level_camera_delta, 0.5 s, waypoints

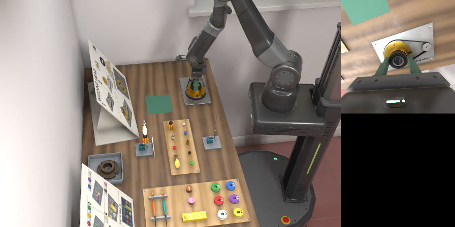R 120 1275 1409, 0 100 0, 8 0 100, 51. Camera 1341, 0 72 69, 100 0 0

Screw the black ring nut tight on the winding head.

R502500500500475500515
